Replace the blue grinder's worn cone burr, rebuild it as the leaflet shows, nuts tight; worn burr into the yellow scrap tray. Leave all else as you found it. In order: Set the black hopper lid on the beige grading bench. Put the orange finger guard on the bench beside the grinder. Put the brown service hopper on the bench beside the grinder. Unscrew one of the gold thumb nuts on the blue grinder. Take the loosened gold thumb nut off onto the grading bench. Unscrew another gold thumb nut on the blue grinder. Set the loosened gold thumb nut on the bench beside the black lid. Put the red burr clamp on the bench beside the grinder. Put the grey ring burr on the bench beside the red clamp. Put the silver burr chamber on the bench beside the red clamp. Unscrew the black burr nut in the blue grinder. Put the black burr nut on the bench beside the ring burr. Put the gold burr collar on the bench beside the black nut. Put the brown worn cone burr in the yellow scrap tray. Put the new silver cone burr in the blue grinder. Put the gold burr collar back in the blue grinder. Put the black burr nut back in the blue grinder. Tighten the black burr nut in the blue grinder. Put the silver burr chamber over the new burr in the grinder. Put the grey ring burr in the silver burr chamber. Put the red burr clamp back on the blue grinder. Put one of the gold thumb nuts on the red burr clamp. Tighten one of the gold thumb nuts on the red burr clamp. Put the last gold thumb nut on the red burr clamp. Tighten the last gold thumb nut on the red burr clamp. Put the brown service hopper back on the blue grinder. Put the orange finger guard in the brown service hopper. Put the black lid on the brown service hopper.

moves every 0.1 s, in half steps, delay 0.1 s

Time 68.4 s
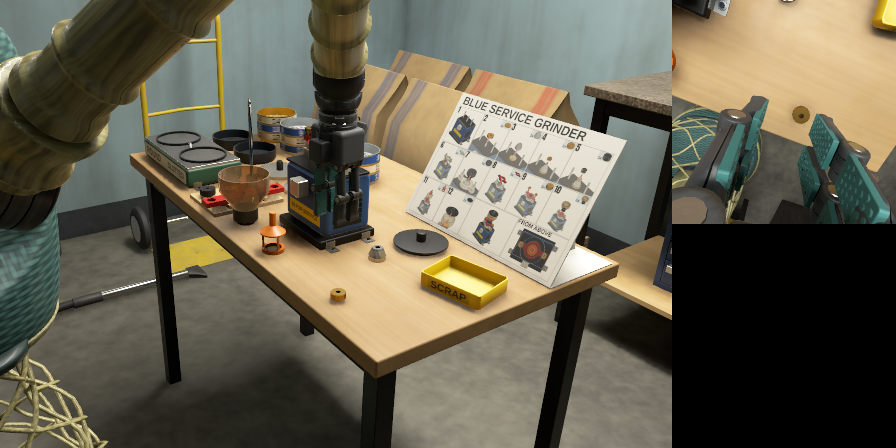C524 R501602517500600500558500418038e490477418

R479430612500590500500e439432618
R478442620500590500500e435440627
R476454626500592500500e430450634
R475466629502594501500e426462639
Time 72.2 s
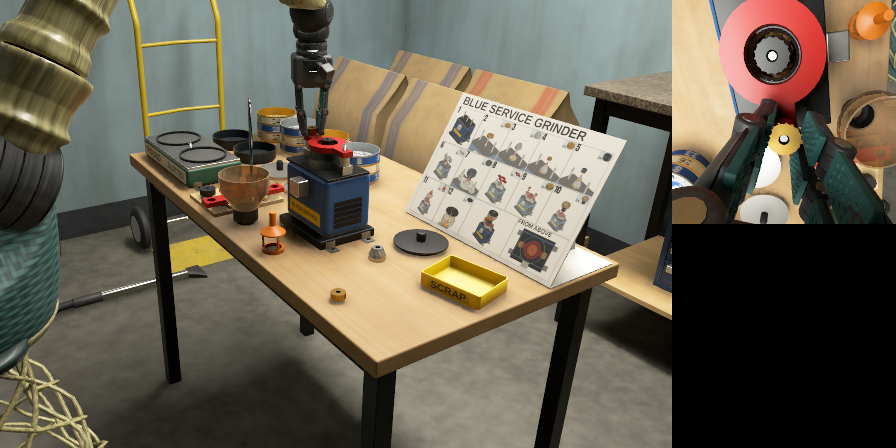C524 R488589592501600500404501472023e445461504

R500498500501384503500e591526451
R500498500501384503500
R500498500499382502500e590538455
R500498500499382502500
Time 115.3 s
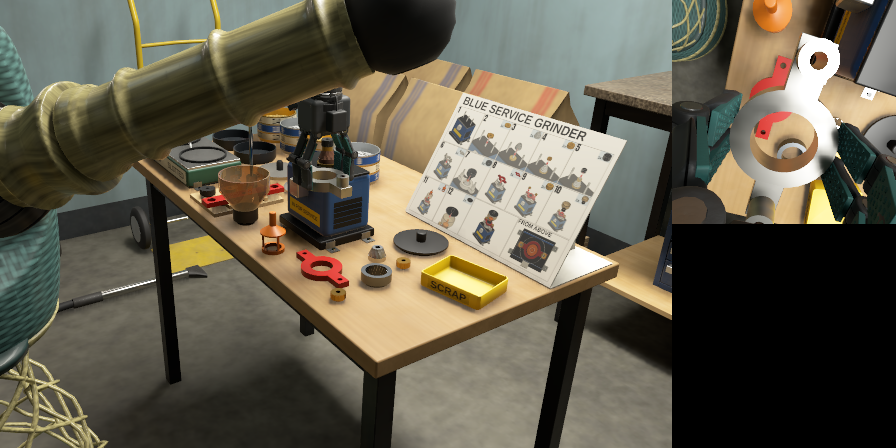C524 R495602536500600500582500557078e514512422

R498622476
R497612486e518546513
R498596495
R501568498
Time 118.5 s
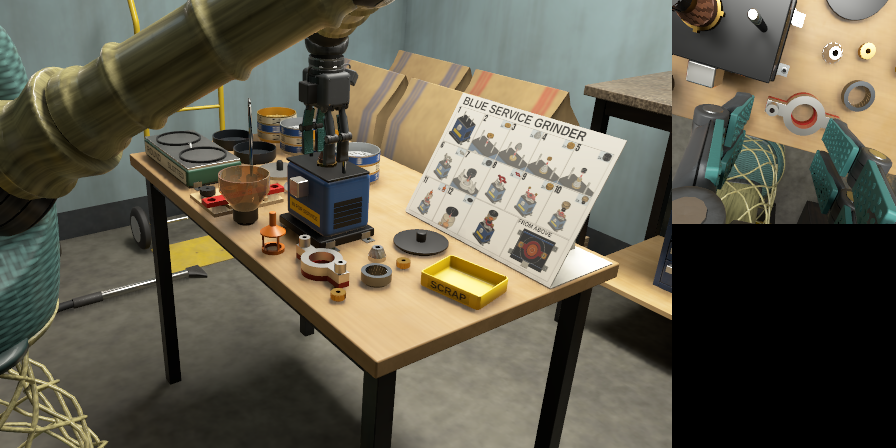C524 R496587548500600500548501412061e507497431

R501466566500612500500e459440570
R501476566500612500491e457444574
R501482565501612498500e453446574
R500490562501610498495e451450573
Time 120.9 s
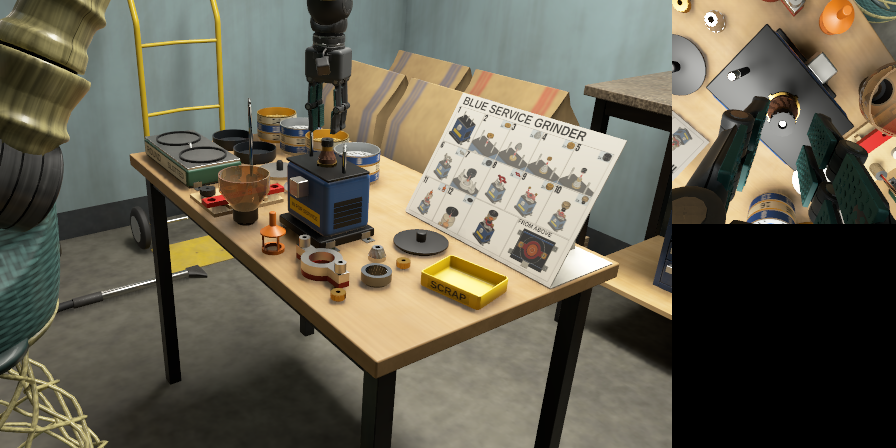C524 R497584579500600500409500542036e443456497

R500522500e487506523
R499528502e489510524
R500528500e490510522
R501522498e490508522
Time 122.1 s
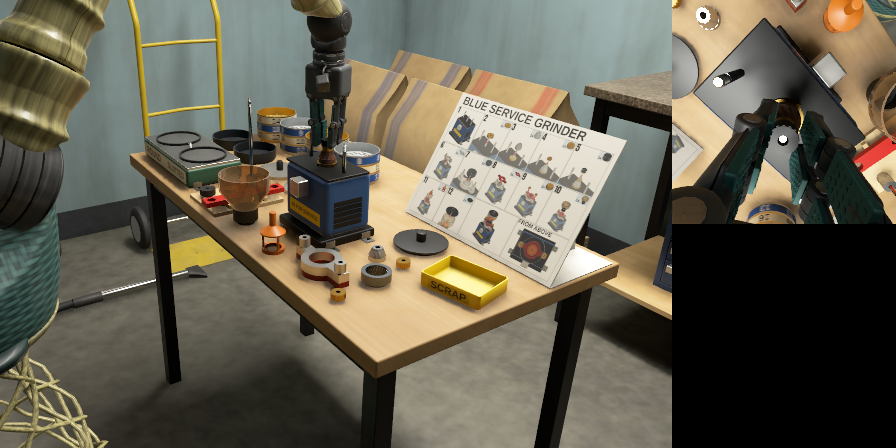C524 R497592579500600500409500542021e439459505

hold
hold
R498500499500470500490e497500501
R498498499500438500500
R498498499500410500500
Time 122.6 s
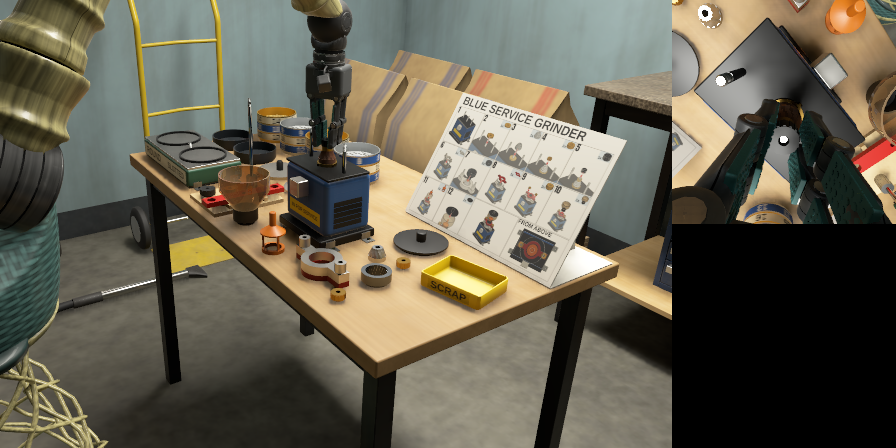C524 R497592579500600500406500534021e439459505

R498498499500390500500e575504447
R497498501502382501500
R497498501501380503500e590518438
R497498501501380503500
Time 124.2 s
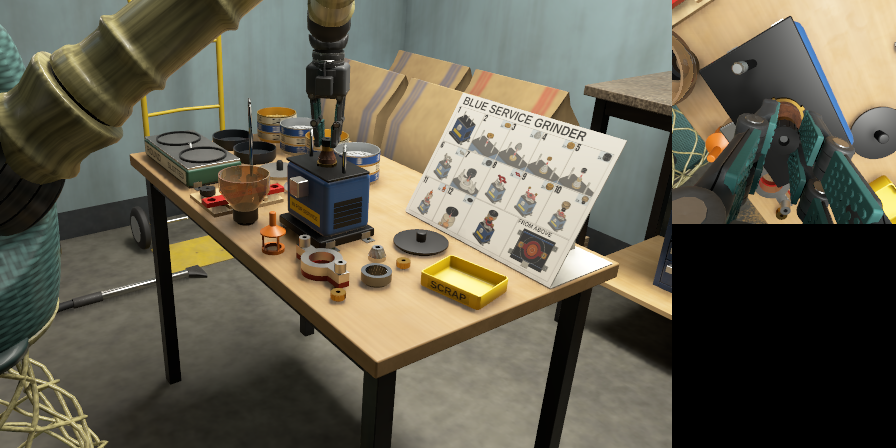C524 R497592579501600500600499491020e497486469

R499494497499392502500
R499494497499392502500e533546485
R499494497499392502500
R498494499497394501500e527542491
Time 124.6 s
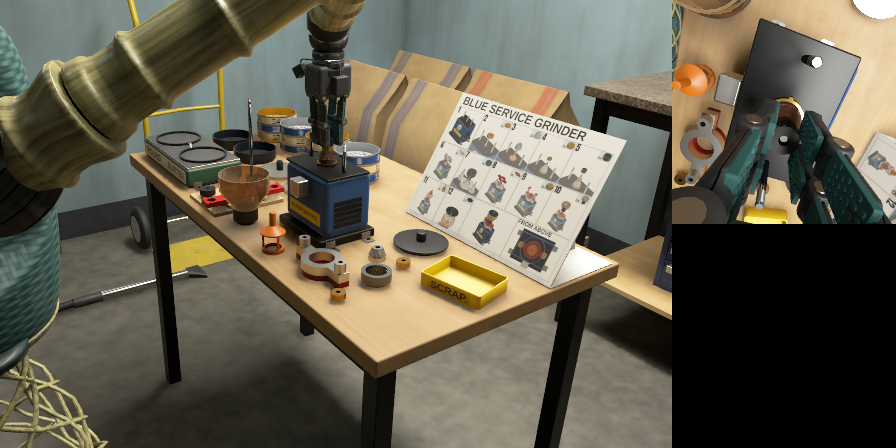C524 R497592579500600500573500568020e504496465

R498494499498394499500
R498494499500392500500e522538491
R498494499500392500500
R499494497500392500500e519534494
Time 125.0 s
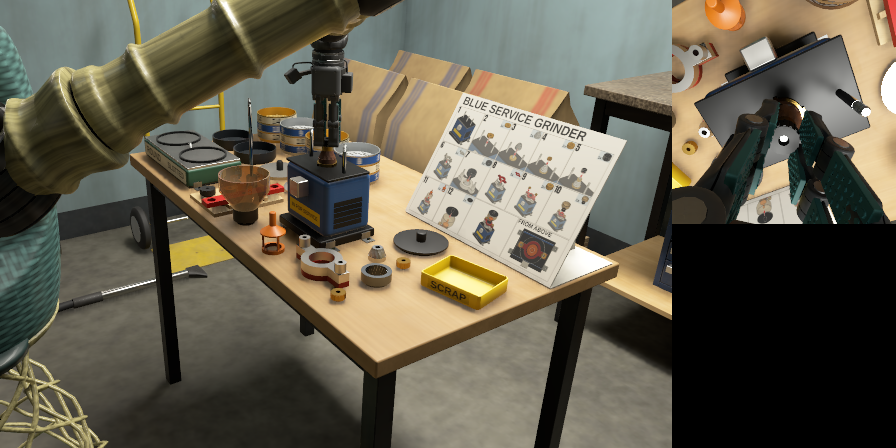C524 R497592579500600500502500600020e510504464

R498494499500392500500
R498494499498392499500e515532495
R498494499498394499500
R498494499500396500500e512528496
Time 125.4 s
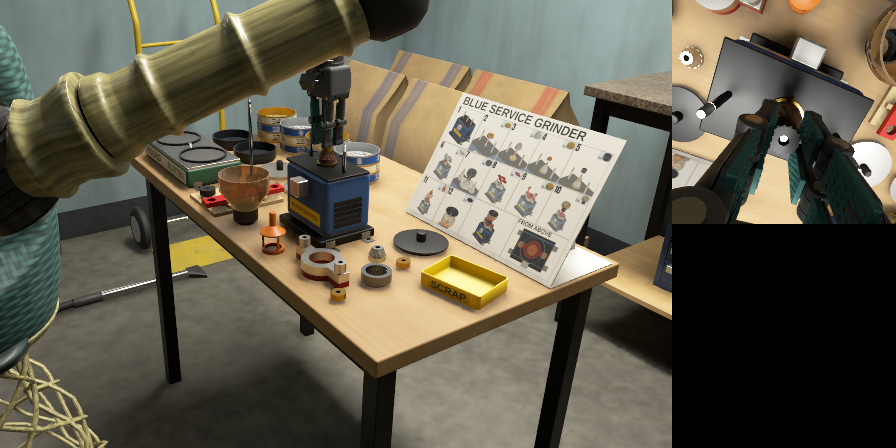C524 R497592579501600500429500570020e513512462

R498494499500404500500e518542496
R498492499500418500500
R498492499500442500500e509522499
R498494499500474500500
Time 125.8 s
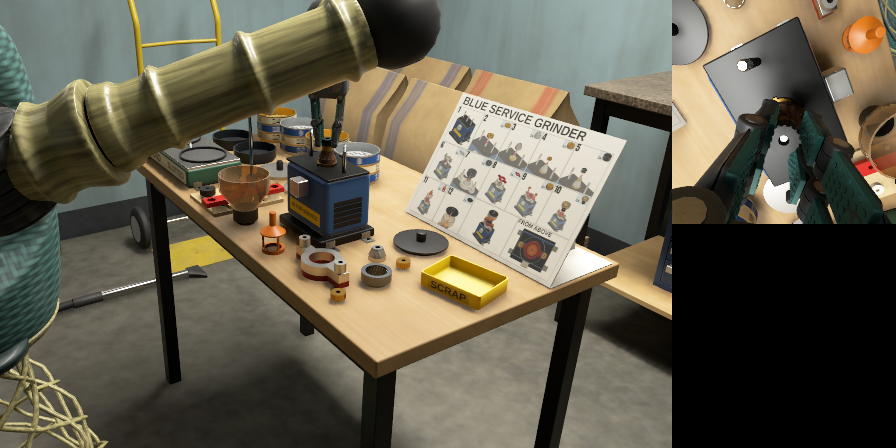C524 R497592579500600500400500507020e517519461

R498494499500510500511
R498494499500544500500
R498494499500572500500e491478501
R497500501500590500500
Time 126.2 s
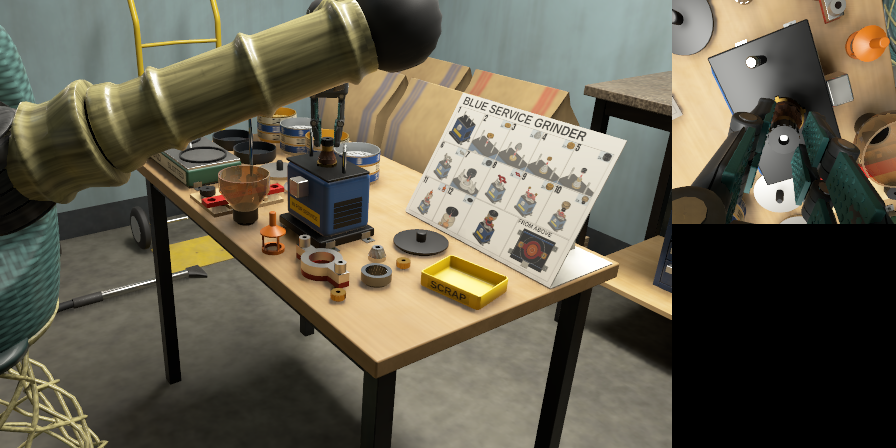C524 R497591579500600500401500510032e517519461

R499502502500598500500e490478503
R500500500500602500500
R500500500500602500500e489476502
R498498499500604500500
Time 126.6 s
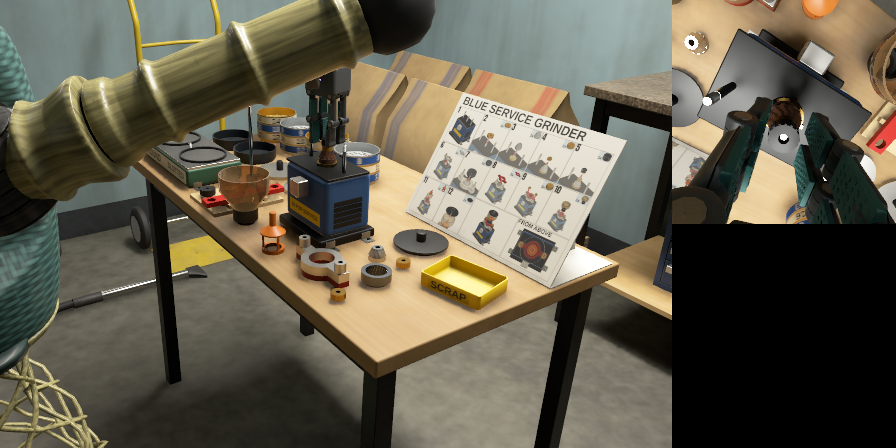C524 R497591579500600500432500573031e514513462

R498500499500606500500e486472503
R499498502500608500500
R500500500500608500500e485470505
R500498500500608500500
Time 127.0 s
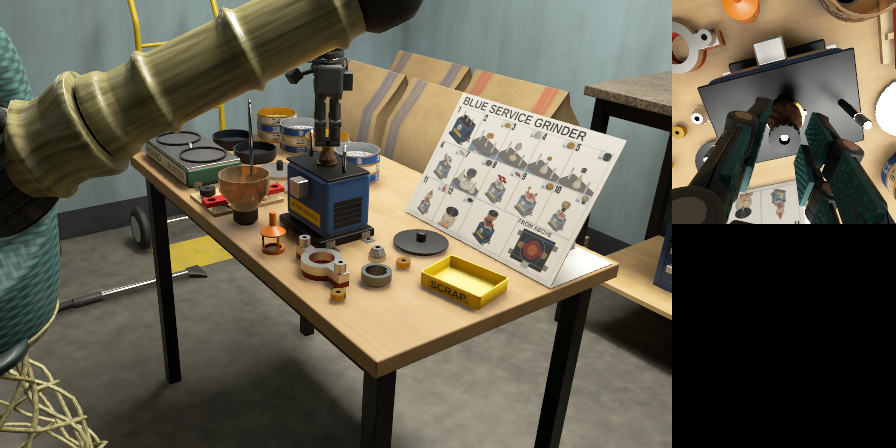C524 R497591579500600499504501600031e511507463

R498500499500606500500e480464507
R499498502500608500500
R499500502500608500500e476462508
R498498499500608500500
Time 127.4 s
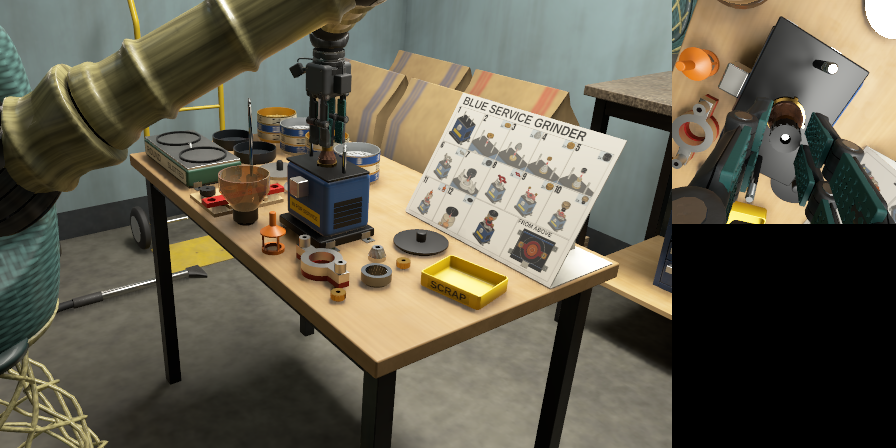C524 R497591579499600500576501566031e507499465

R498498499500606500500e473462509
R500498500501606498500
R500500500500608500500e467458515
R497498501500612500500e463456518
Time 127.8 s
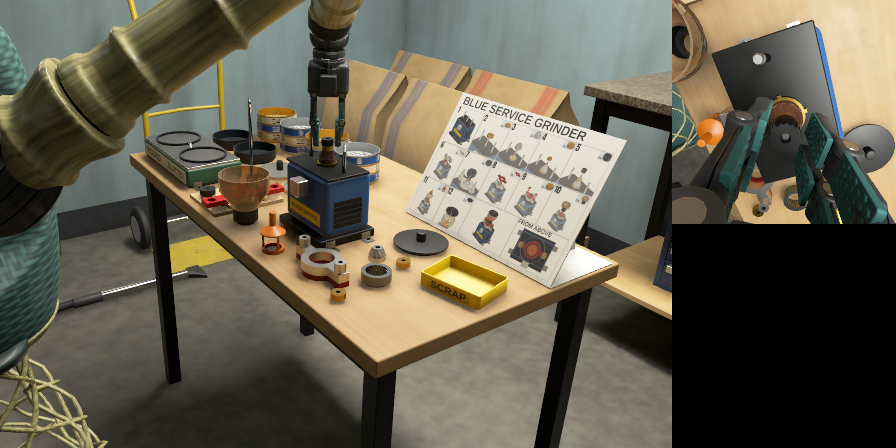C524 R497591579500600500600500491031e500490467

R500500500500612500500
R500500500500612500500e452452525
R497498501498614499500
R498498499498618499500e441452531
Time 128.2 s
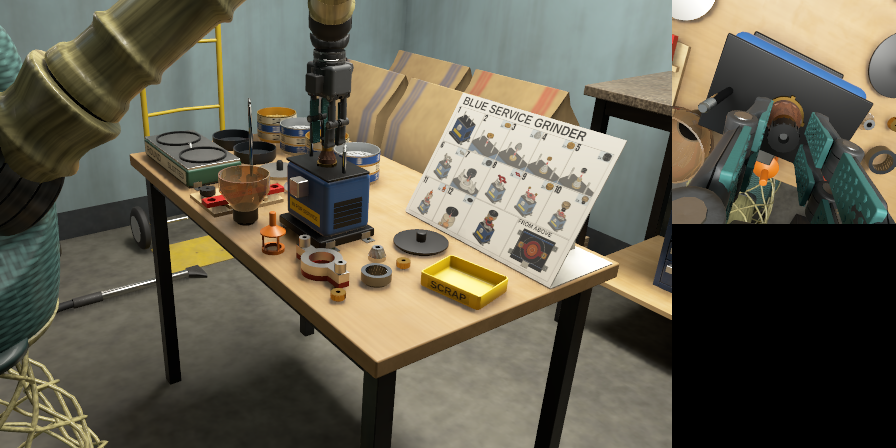C524 R497591579499600501559501419031e491480471

R498498499500618500500
R500500500500618500500e435454536
R500500500501616498500
R499500502501618498500e426458545
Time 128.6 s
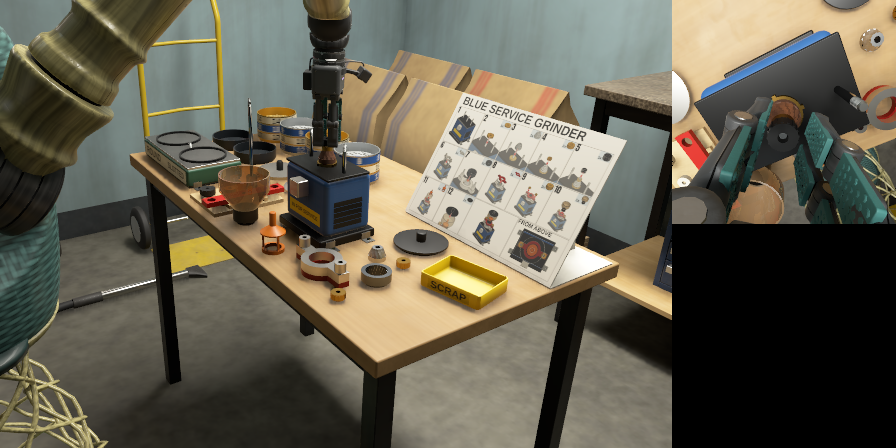C524 R497591579499600500475500403031e478470479

R497498501500616500500
R501500498498618499500e421470551
R500500500498618499500
R499500502500616500500e418480555
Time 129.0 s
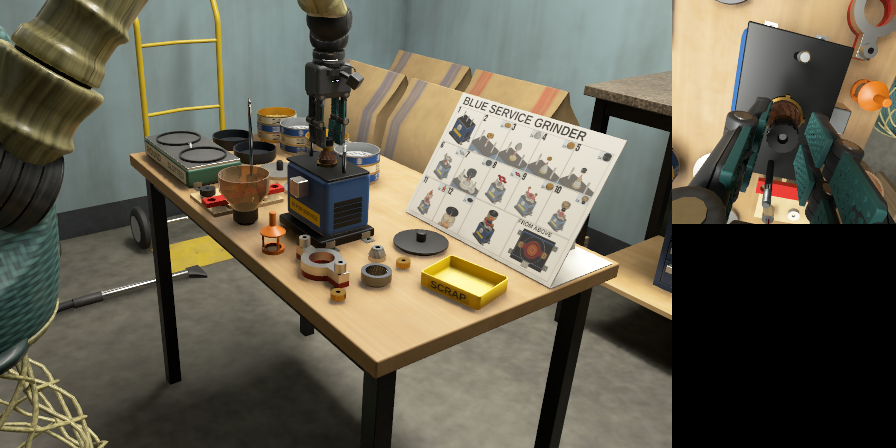C524 R497591579500600500409500459031e461462490

R498500499500602500500e408486562
R499500497498584499500e393492573
R499498502499552497500e419498557
R499500502501520498500
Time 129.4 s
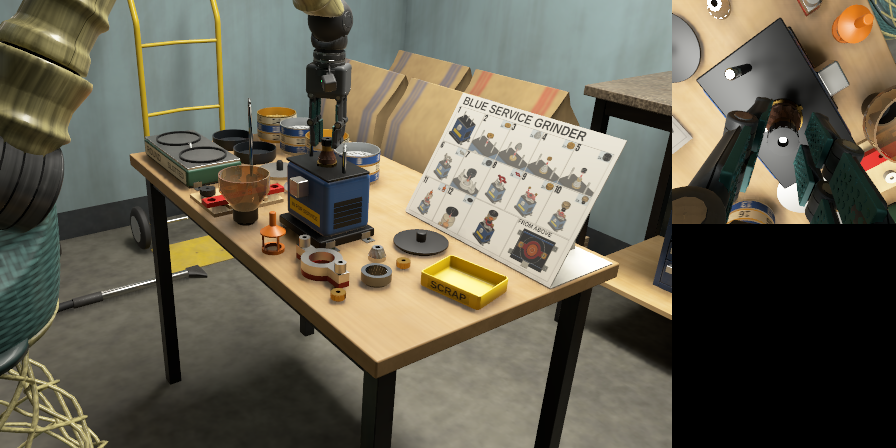C524 R497591579500600500406500534031e441459503

hold
R503500497
R497498501498498499486
R497498503498478499500
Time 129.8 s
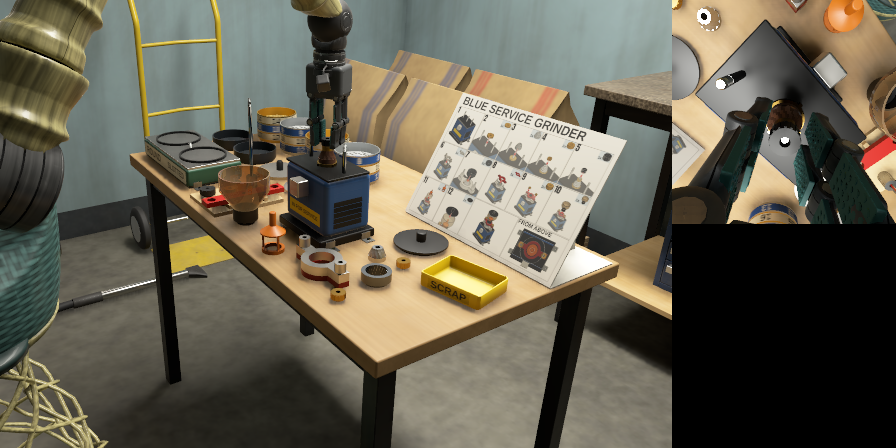C524 R497591579500600501410500543031e437458506

R500500500500448500500
R503500497502418501500
R501500498501396503500e574504446
R497498501499386502500e586510442
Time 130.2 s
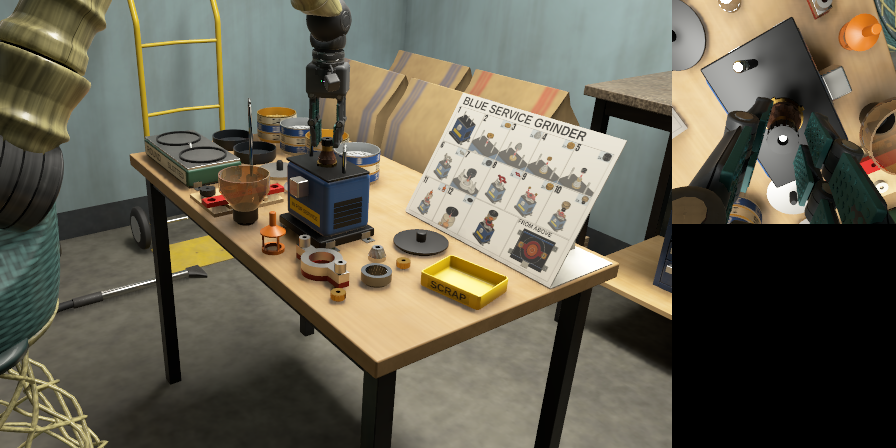C524 R497591579501600500400501508025e443458502

R497498501500382500500
R497498501501382503500e586522441
R496498500501382503496e591532440
R496498500501382503500
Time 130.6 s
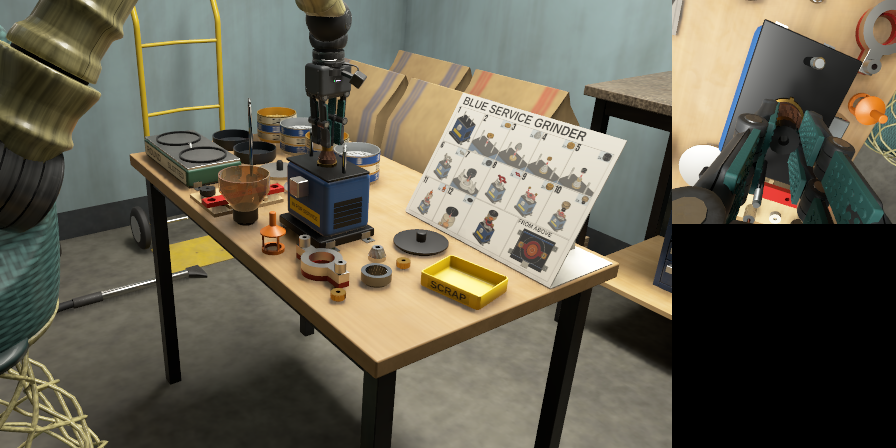C524 R497591579501600500430500429021e460461490

R496498500501382503500e585540449
R496498500499382502500
R496496499499382502500e577550454
R496496499499382504500
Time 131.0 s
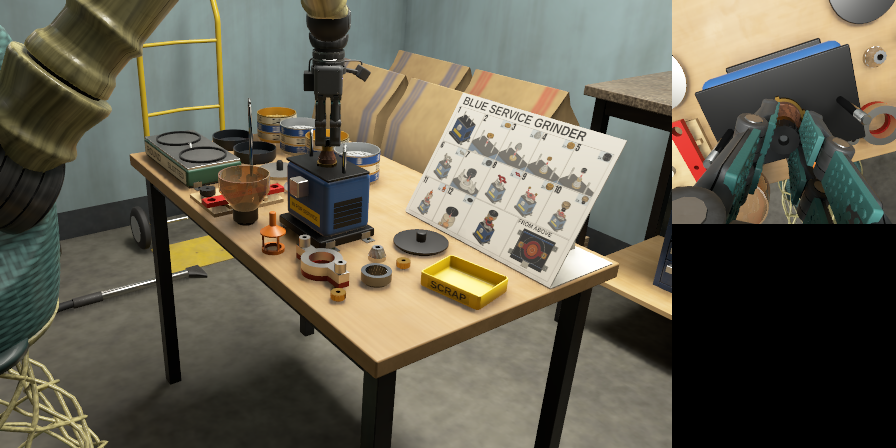C524 R497591579501600500511500401021e477469480

R496496499500382504500e570556460
R496496499501384503500
R496496499499386502500e555552472
R496496499499386502500
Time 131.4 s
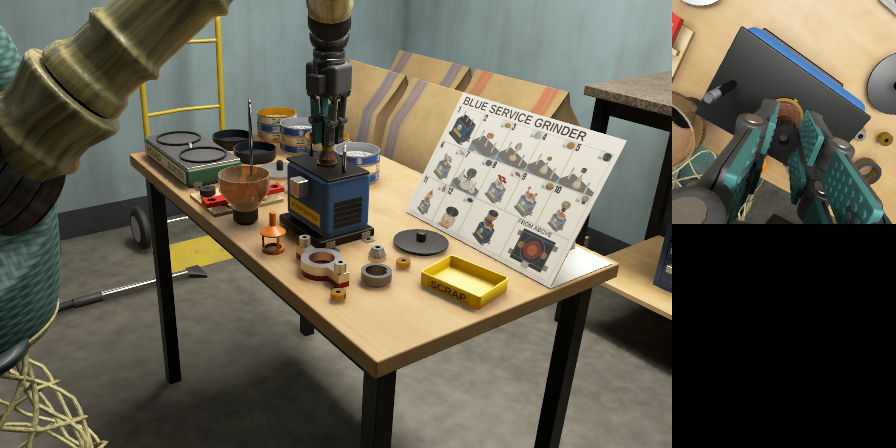C524 R497591579500600500584500446021e491480472

R496496499499388502500e547552477
R498496499499390502500
R498496499499392502500e536546484
R498496499499392502500
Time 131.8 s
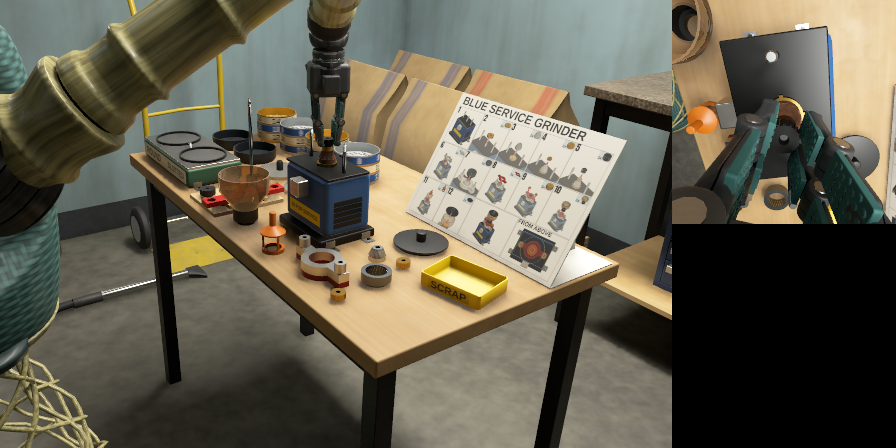C524 R497591579500600500596500527021e501491467

R499496497499392502500e529544485
R498496499500392500500
R498496499500394500500e526540488
R498496499499394502500
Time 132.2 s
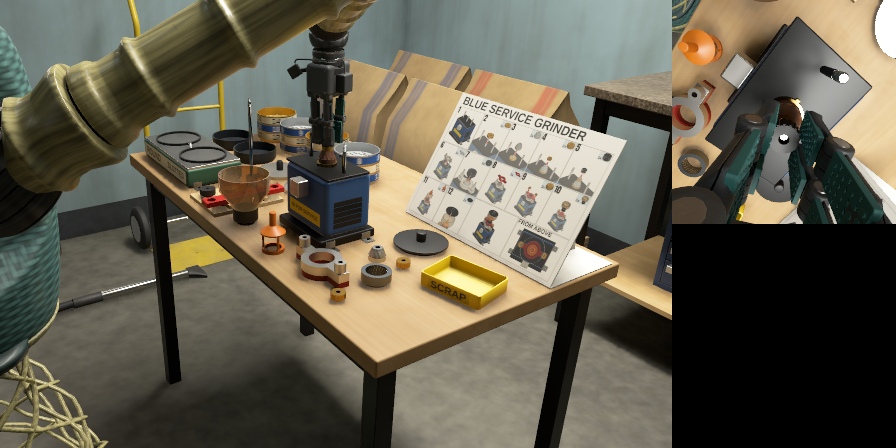C524 R497591579500600499546500589021e507500465

R498496499499392502500e521536491
R498496499500392500500
R498496499500392500500e518534492
R498496499500392500500
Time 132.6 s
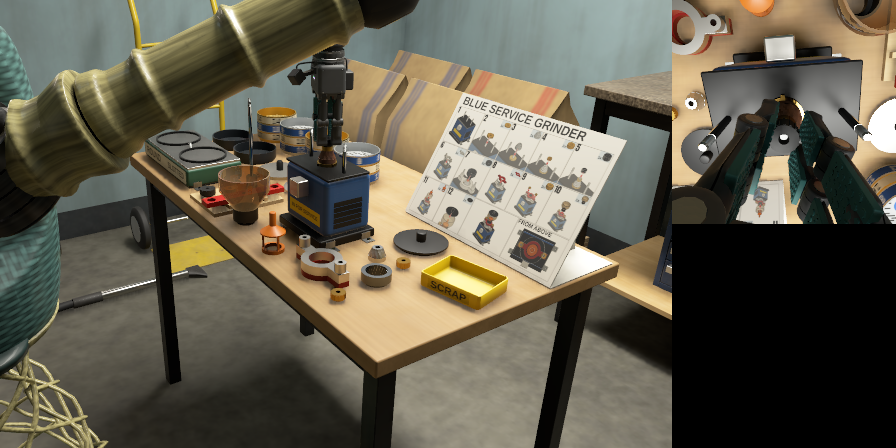C524 R497591579500600500468501595021e511507463

R498496499500394500500e515532493
R498496499500396500500
R498496499499400502500e512528496
R498496499500412500500
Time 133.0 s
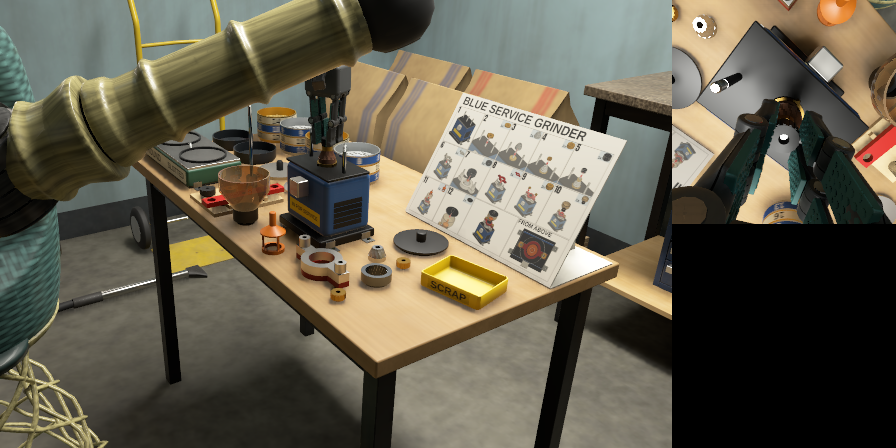C524 R497591579501600500410501543021e515514462

R498496499500432500500
R498496499500464500500e504510500
R498496499500498500510
R498496499500534500500
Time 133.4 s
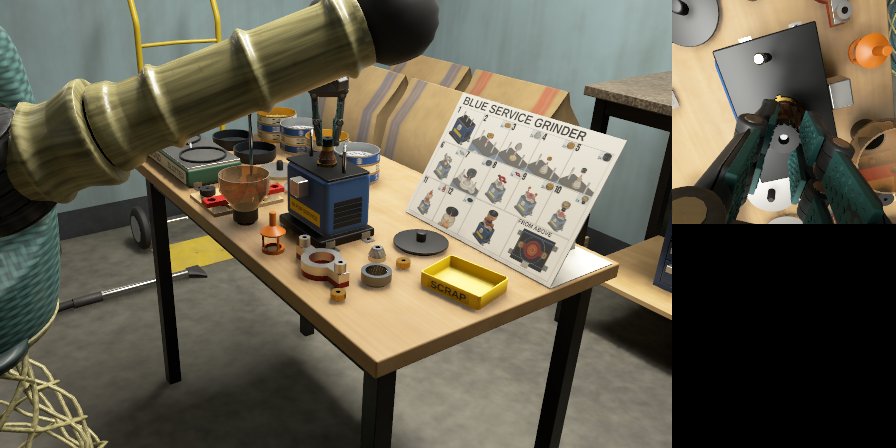C524 R497591579501600501400501495021e516518461

R498496499500566500500e493484502
R498498499500588500500
R500502500499598502500e490476505
R499500502500602500500
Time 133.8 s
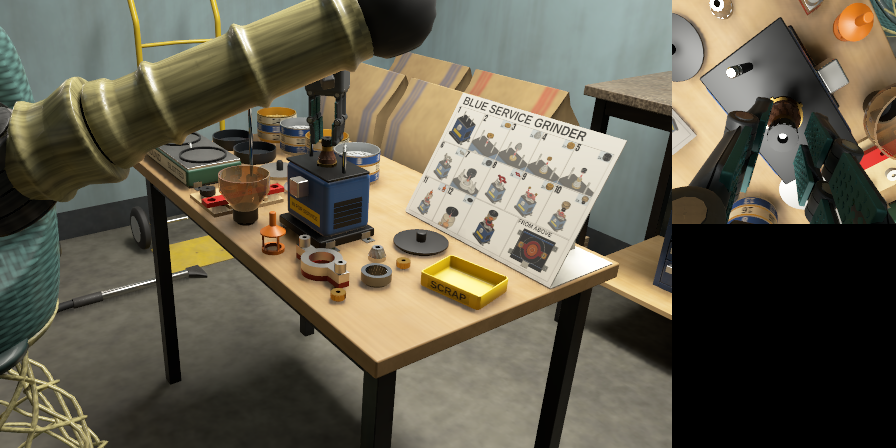C524 R497591579501600500407501537031e515514462

R497500501500606500500e487472506
R498498499500608500500
R500498500500608500500e484470503
R500500500500606500500
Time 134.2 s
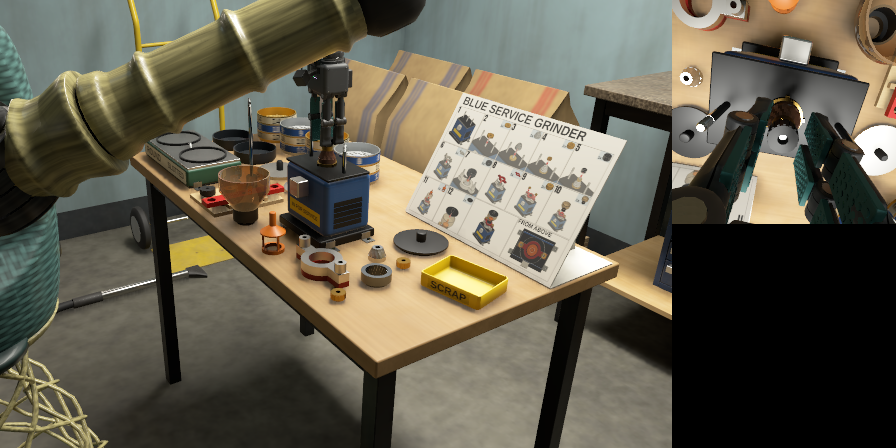C524 R496591579500600500461500592031e512508463

R499500502500606500500e481466506
R500498500500606500500
R498498499500608500500e478464507
R498498499500608500500
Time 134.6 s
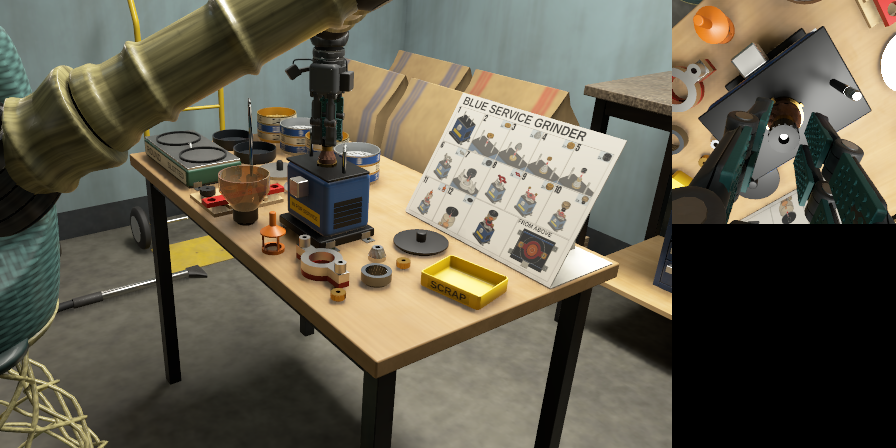C524 R497591579500600500540500592031e507500464

R500500500500606500500e474462512
R499498502500606500500
R497500501498610499500e467458515
R498498499498612499500
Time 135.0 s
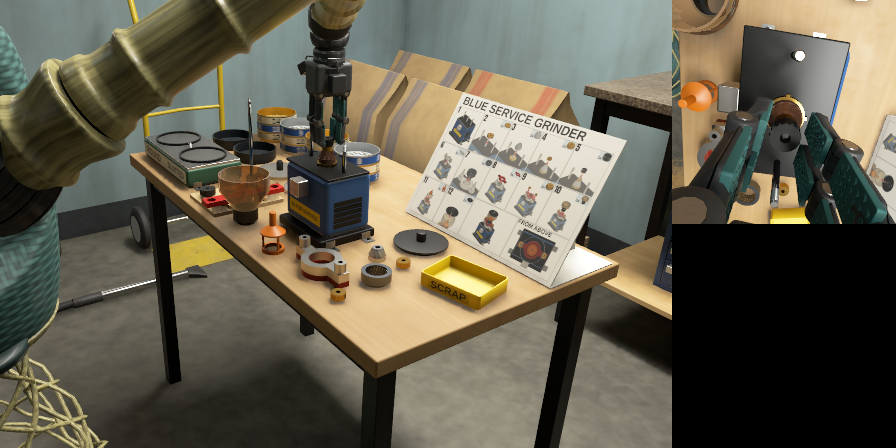C524 R497591579499600500594501535031e502492466

R500498500501612498500e461454518
R500498500501612498500
R498500499500614500500e452454525
R499500502500616500500
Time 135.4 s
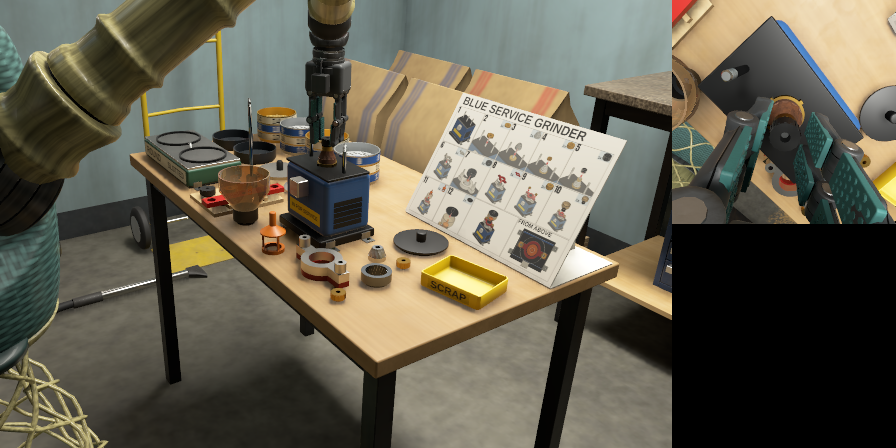C524 R497591579500600500588500453031e493482470

R500500500500616500500e441452531
R500498500500618500500
R498500499500618500500e434454539
R499498502498618499500
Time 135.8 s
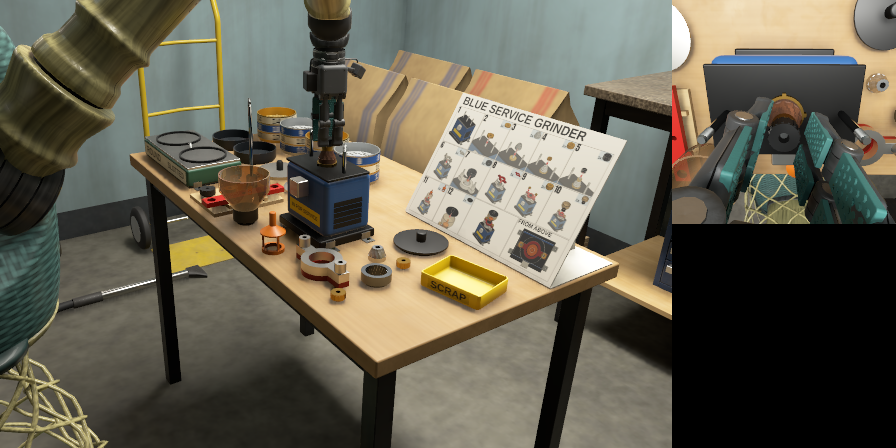C524 R497591579499600500519501402031e480471477

R500500500498618499500e426462545
R500500500501618498500
R498500499501616498500e420470549
R498498499498616499500
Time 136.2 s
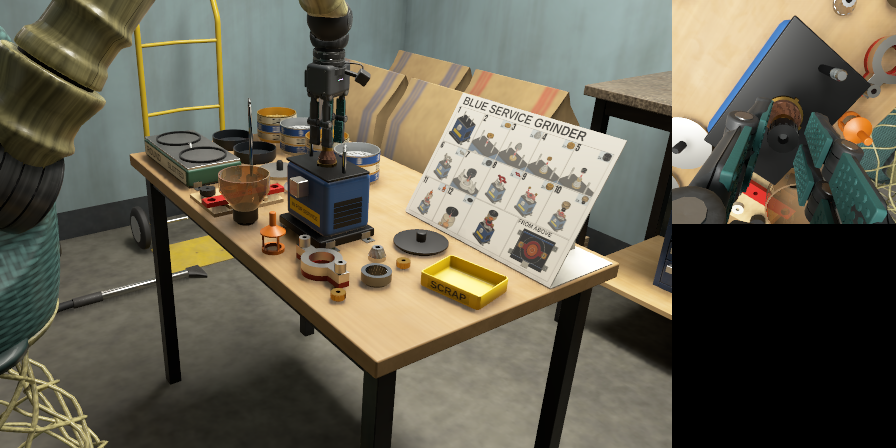C524 R497591579500600501435500424031e464463487

R500500500498618499500e419482557
R499500502500618500500
R498500499500602500500e408494564
R500500500499582497500
